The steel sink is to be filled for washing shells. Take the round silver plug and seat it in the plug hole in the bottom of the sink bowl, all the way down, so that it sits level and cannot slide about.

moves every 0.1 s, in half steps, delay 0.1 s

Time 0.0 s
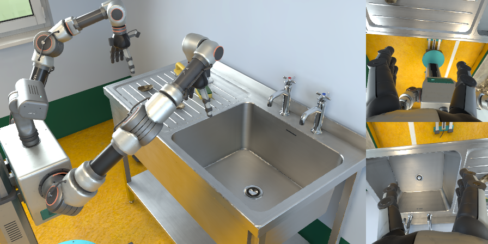C535 R505684538500600500444500583126t500425645i523574647m500574647r477574647e461665479 L427677616500600500557500417126t500576645i523426647m500426647r477426647e350650615

hold
R500496500 L500496500
R500484500e500484500 L500484500e500484500
R500470500e501468498 L500470500e499468502
R500458500e500460500 L498458499e500460500
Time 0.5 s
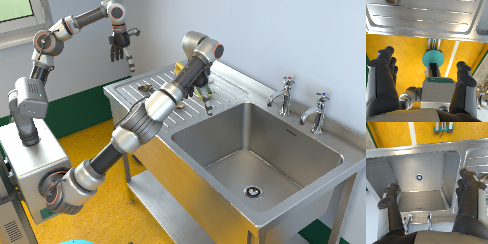C535 R505680538500600500443500582126t500425645i523574647m500574647r477574647e461662479 L427673616500600500557500418126t500576645i523426647m500426647r477426647e350647615

R500450500e497458507 L498450499e503460497
R500452500e497458507 L500452500e503458497
R500458500e499460502 L502460501e501460498
R500462500e501462498 L502462501e500460500
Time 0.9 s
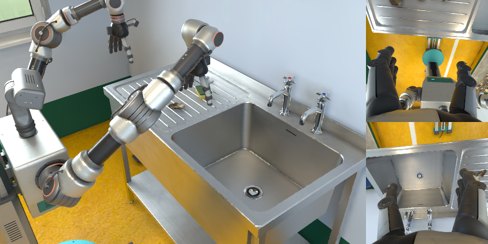C535 R505670538500600500443500583126t500425645i523574647m500574647r477574647e460653481 L427663616500600500557500418126t500576645i523426647m500426647r477426647e350638615

R500460500e500460500 L500460500e500460500
R500460500e499458502 L500458500e500460500
R500460500e500460500 L500460500e500460500
R500462500e501460498 L500462500e500460500
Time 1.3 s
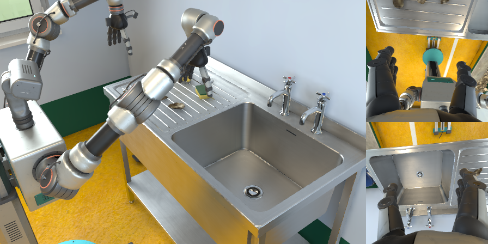C535 R505661538500600500443500582126t500425645i523574647m500574647r477574647e460644481 L427654616500600500557500418126t500576645i523426647m500426647r477426647e350629615

R500462500e501462498 L500462500e499460502
R500468500e503462493 L500468500e497460503
R500482500e505470489 L500482500e494468504
hold
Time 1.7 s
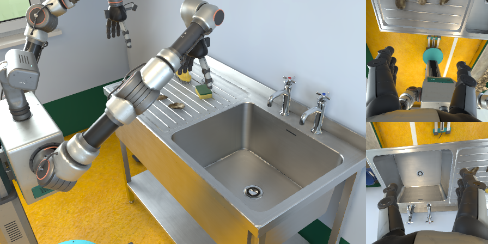C535 R505654538500600500444500583126t500425645i523574647m500574647r477574647e461636479 L427647616500600500557500417126t500576645i523426647m500426647r477426647e350620615

hold
hold
hold
hold
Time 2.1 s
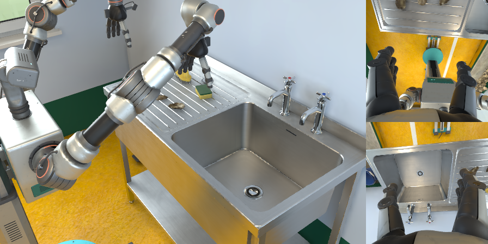C535 R505654538500600500443500583126t500425645i523574647m500574647r477574647e461635479 L427647616500600500557500418126t500576645i523426647m500426647r477426647e350620615

B501500498
B504500491
B510500479
B516500468
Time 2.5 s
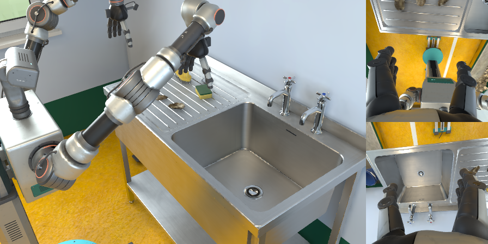C535 R507654534500600500446500584126t500425645i523574647m500574647r477574647e462635476 L431647615500600500554500416126t500576645i523426647m500426647r477426647e355620616

B520501458
B524502448
L500500500 B528502440
B531504434
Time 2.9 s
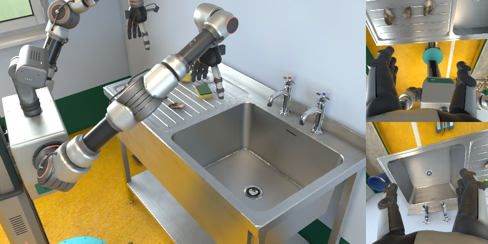C535 R518654514500600500460500592126t500425645i523574647m500574647r477574647e464635464 L456647606500600500540500408126t500576645i523426647m500426647r477426647e380620619

B532507429
B532508426
B532509425
B530511425
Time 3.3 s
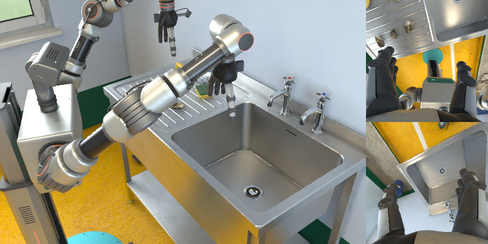C535 R527654484500600500482500598126t500425645i523574647m500574647r477574647e462635448 L487647588500600500518500402126t500576645i523426647m500426647r477426647e415620618

B527513426
B525513430
B522512436
B518512443
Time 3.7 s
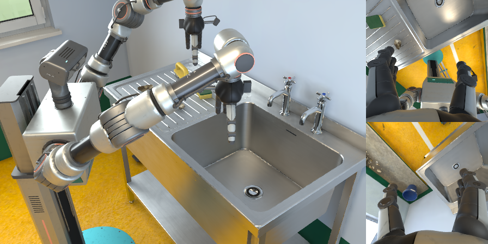C535 R525654457500600500503500600126t500425645i523574647m500574647r477574647e454635435 L509647566500600500497500400126t500576645i523426647m500426647r477426647e445620611

B514511451
B511509461
B508506471
B504504482
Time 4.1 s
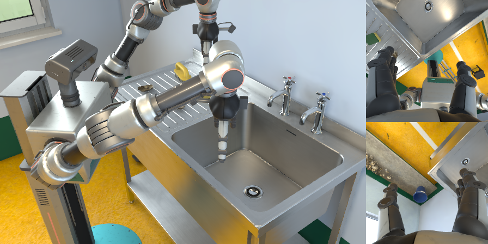C535 R520654442500600500516500599126t500425645i523574647m500574647r477574647e447635430 L517647553500600500484500401126t500576645i523426647m500426647r477426647e461620605

B501502493
hold
hold
hold
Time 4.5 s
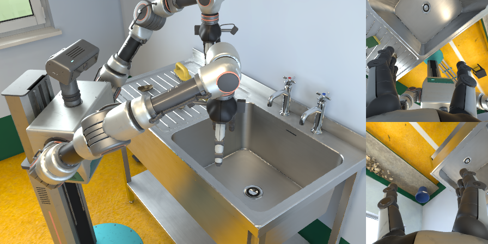C535 R519654441500600500517500598126t500425645i523574647m500574647r477574647e446635429 L518647551500600500483500402126t500576645i523426647m500426647r477426647e462620605

hold
L502510523t500497500i500503500m500503500r500503500e505508530
L501520551499500498500t500491500i500508500m500508500r500509500e513520564
L502528576499500496500t500488500i500512500m500512500r500512500e507526583
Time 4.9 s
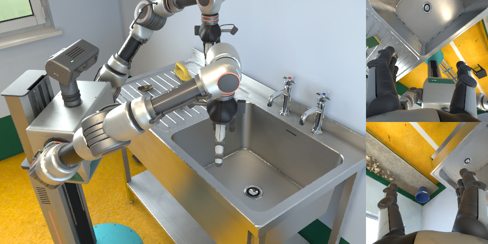C535 R519654440500600500517500598126t500425645i523574647m500574647r477574647e446635429 L518649556501600500483500402125t500572645i523430647m500430647r477430647e463622612

L503534590t500489500i500511500m500511500r500511500e494524588
L504536592499500498500t500492500i500511500m500511500r500511500e485520587
L503536590501500496500t500493500i500511500m500511500r500511500e487530588
L502536593501500496500t500494500i500511500m500511500r500511500e491542586
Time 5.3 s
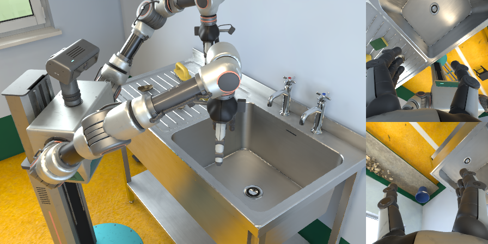C535 R519654441500600500517500598126t500425645i523574647m500574647r477574647e446635429 L519656574503600499483500401102t500562646i523442647m500442647r477443647e462626627

L504536597499500498500t500494500i500504500m500504500r500504500e487542579
L505536596499500498500t500493500i500504500m500504500r500504500e479536571
L504538592500500496500t500492499i500504500m500504500r500503500e479540570
L502540593t500500499i500502500m500502500r500502500e485554569
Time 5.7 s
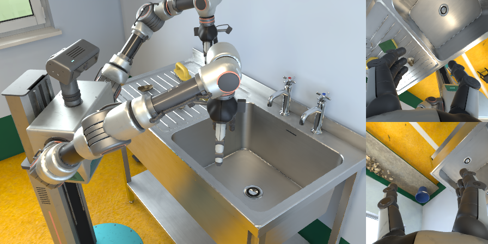C535 R519654441500600500517500598126t500425645i523574647m500574647r477574647e446635429 L520666598507600498483500402086t500554646i523451647m500451647r477451647e457638649

L502538593501500497500t500489500i500508500m500508500r500508500
L504540592501500496500t500498500i500501500m500501500r500501500
L504542592t500496500i500502500m500502500r500502500
L503544590499500498500t500486499i500506500m500506500r500506500
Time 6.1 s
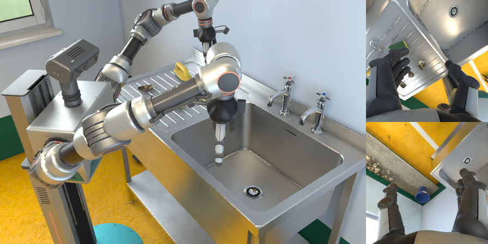C535 R519654441500600500517500598126t500425645i523574647m500574647r477574647e446635429 L521675619509600498483500402077t500549645i523454647m500454647r477454647e452650663

L503544590501500496500t500500499i500499500m500499500r500499500
L503544590
L503546590501500497500t500506500
L503548589501500496500
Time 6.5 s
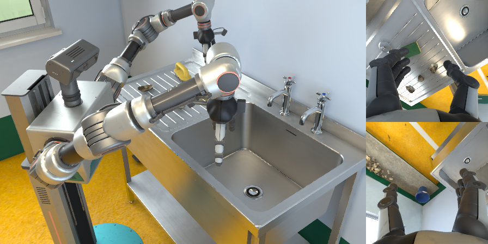C535 R519654441500600500517500598126t500425645i523574647m500574647r477574647e446635429 L522685639512599498482500402075t500547645i523454647m500454647r477454647e447662673

L502548587501500496500e478562534
L504550586501500496500e481562528
L504554586
L503554584501498496500
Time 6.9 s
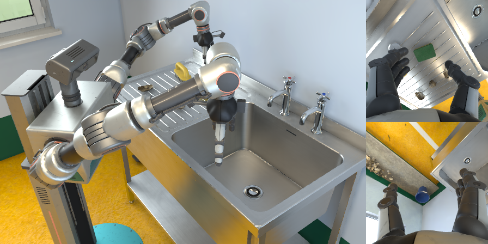C535 R519654441500600500517500598126t500425645i523574647m500574647r477574647e446636430 L522697659514599497482500402077t500549645i523454647m500454647r477454647e442675680

L503556584
L502558582501500496500
L504560580
L504562580501500496500
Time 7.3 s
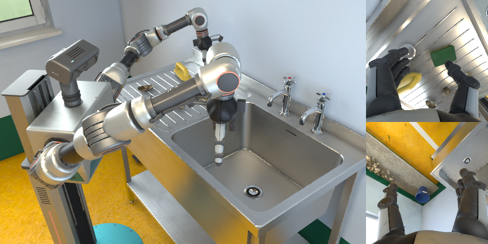C535 R519654441500600500517500598126t500425645i523574647m500574647r477574647e446636430 L523710678517598496483499402077t500549645i523454647m500454647r477454647e437685683

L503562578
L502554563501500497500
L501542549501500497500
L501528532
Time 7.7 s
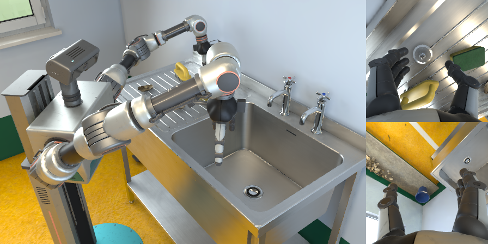C535 R519654441500600500517500598126t500425645i523574647m500574647r477574647e446636430 L523721691519598496482499402077t500549645i523454647m500454647r477454647e434690684

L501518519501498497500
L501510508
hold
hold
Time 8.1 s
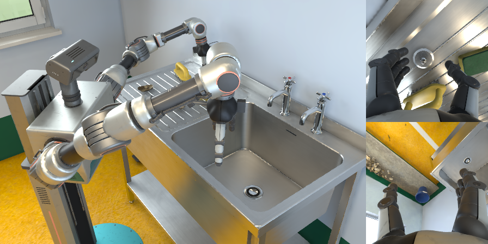C535 R519654441500600500517500598126t500425645i523574647m500574647r477574647e446636430 L524724695520598497483500401077t500549645i523454647m500454647r477454647e433692685

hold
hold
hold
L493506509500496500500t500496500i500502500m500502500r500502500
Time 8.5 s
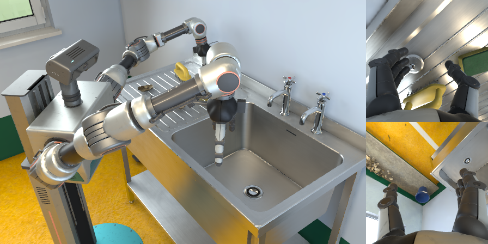C535 R519654441500600500517500598126t500425645i523574647m500574647r477574647e446636430 L524724695520598497483500401077t500549645i523454647m500454647r477454647e433692685

L486514520500490500500t500491500i500508500m500508500r500508500
L482524526500486500500t500488500i500511500m500511500r500511500
L482534526500486500500t500489500i500512500m500512500r500512500
L488536519500486500500t500489500i500512500m500512500r500512500
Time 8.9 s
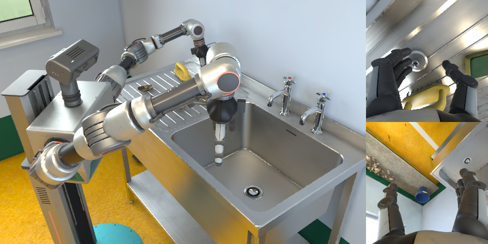C535 R519654441500600500517500598126t500425645i523574647m500574647r477574647e446636430 L520729700521598499492500400058t500539645i523463647m500463647r477463647e430696686

L493532511500488500500t500489500i500512500m500512500r500512500
L497524503500492500500t500488500i500513500m500513500r500513500
L498518501500494500500t500488500i500513500m500513500r500499500
Lt500487500i500513500m500498500
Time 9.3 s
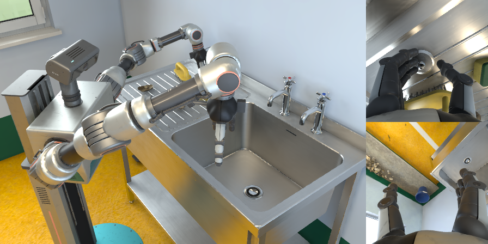C535 R519654441500600500517500598126t500425645i523574647m500574647r477574647e446636430 L519735701521598500499500400033t500527645i523478647m500477647r477475647e428698686

Lt500487500i500506500
Lt500494500i500506500
Lt500494500
Lt500498499i500503499m500505499r500503500
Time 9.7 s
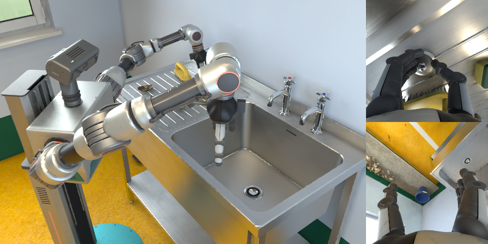C535 R519654441500600500517500598126t500425645i523574647m500574647r477574647e446636430 L519735701521598500500500400028t500517645i523486647m500471647r477470647e428698686

Lt500493497i500505498m500509498r500507499
Lt500487494i500507497m500512498r500510498
Lt500485493i500508497m500511498r500511498
Li500507497m500508498r500508498
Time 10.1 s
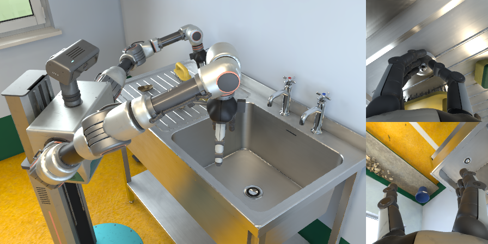C535 R519654441500600500517500598126t500425645i523574647m500574647r477574647e446636430 L519735701521598500500500400008t500507641i523492645m500481645r477478645e428698686

Lt500495498i500504499m500504499r500504499
Lt500501502i500500501m500500501r500503500
Lm500500501r500504500
Lt500500501
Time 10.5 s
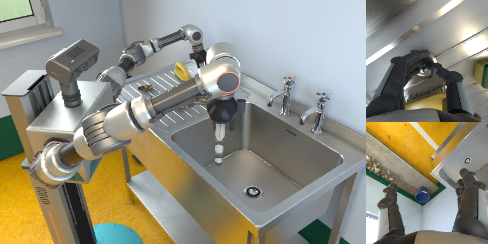C535 R519654441500600500517500598126t500425645i523574647m500574647r477574647e446636430 L519735701521598500500500400005t500506642i523495644m500484646r477479646e428698686

Lt500497499i500501500m500502499
Li500502500
hold
Lt500497499m500502500r500504499
hold
Lm500501500
L500490500498496501500t500499500r500501500
L500478500498492501500t500501500i500499500m500499500r500499500
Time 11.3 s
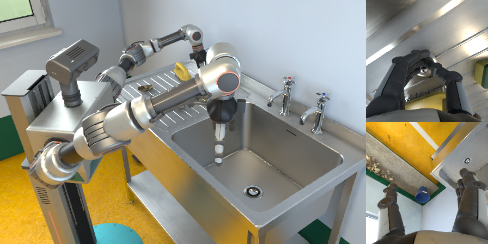C535 R519654441500600500517500598126t500425645i523574647m500574647r477574647e446636430 L519734701521598500501500400003t500505642i523497645m500485645r477479646e428698686

L498468501500488500500t500502500i500498500m500498500r500498500
L496462501500484500500t500505500i500495500m500496500r500497500
L492462503500484500500t500515502i500484502m500490501r500491501
L489468504500486500500t500521503i500480502m500484501r500486501
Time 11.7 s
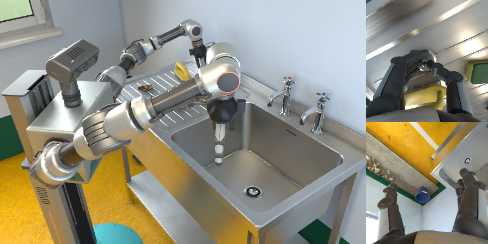C535 R519654441500600500517500598126t500425645i523574647m500574647r477574647e446636430 L518726702521598502512499401011t500510642i523491645m500481645r477476646e429696686

L488480507500490500500t500524502i500479501m500480501r500482500
L488490507500494500500t500524502i500478501m500479501r500481500
Lt500521500i500479500m500482500r500483499
Lt500515500i500485500m500490500r500490500
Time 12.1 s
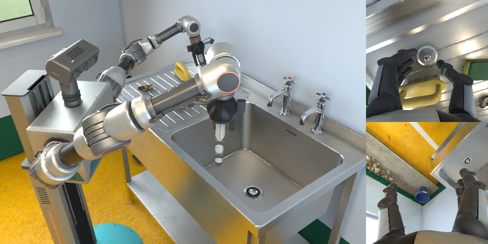C535 R519654441500600500517500598126t500425645i523574647m500574647r477574647e446636430 L516723703521598503517499401060t500536645i523465647m500458647r477455647e428697686

Lm500497500r500497500
L500500500m500501500r500501500
L500502500t500496500i500503500m500503500r500503500
L499518496500506500500t500490500i500510500m500508500r500508500
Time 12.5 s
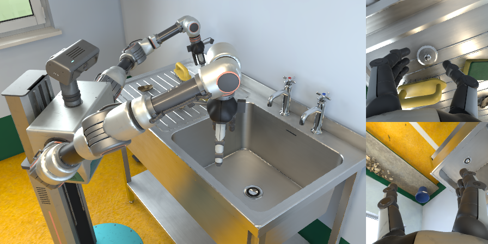C535 R519654441500600500517500598126t500425645i523574647m500574647r477574647e446636430 L516724703521598503517499401070t500543645i523458646m500455647r477452647e428697686

L498536494501514502500t500488500i500512500m500512500r500512500
L499544496501518502500t500488500i500512500m500512500r500512500
L499544496500518500500t500488500i500512500m500512500r500512500
L499534498499514498500t500488500i500512500m500512500r500512500
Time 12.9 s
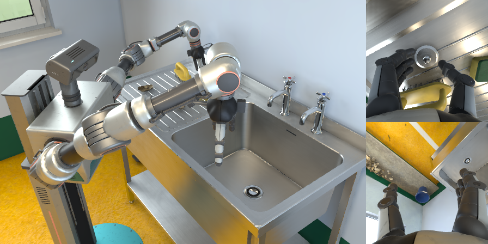C535 R519654441500600500517500598126t500425645i523574647m500574647r477574647e446636430 L516732702520598501505500400045t500531645i523472647m500468647r477465647e426700687

L498522501500508500500t500488500i500512500m500513500r500512500
L500510500500504500500t500488500i500512500m500513500r500512500
Lt500492500i500505500m500513500r500512500
Lt500495500i500505500m500506500r500513500
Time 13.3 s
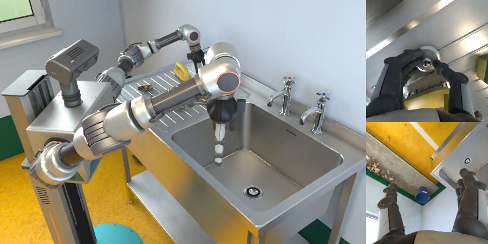C535 R519654441500600500517500598126t500425645i523574647m500574647r477574647e446636430 L515735702520598500500500400018t500519645i523484647m500483647r477476647e425700687

L500502500t500499499i500501499m500501499r500506499
L500504500500500500500t500492497i500504499m500503498r500504498
Lt500486494i500506498m500507497r500507497
Lt500482492i500508497m500510496r500508496
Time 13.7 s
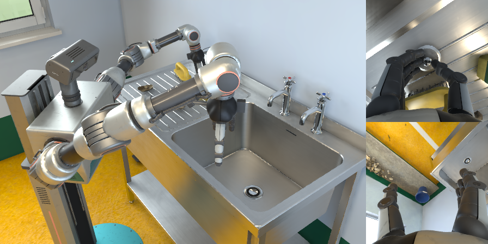C535 R519654441500600500517500598126t500425645i523574647m500574647r477574647e446636430 L516735702520598500500500400016t500517645i523488646m500483647r477479647e425700687

Lt500484493r500507497
Lm500513496r500506499
Lt500488496r500503500
L501500502t500489496m500515495
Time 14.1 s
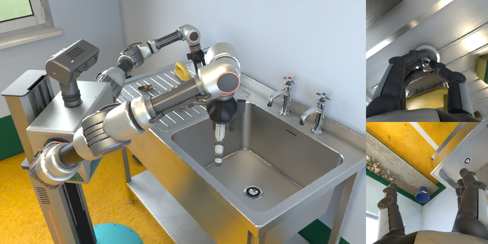C535 R519654440500600500517500598126t500425645i523574647m500574647r477574647e446636430 L515735702520598500500500400015t500513643i523494643m500481647r477487644e425701687

L501486502t500490497i500500501
L500468500
L499446498t500495498i500498501m500513496r500497500
L499432498t500498499i500496501m500511497r500495501
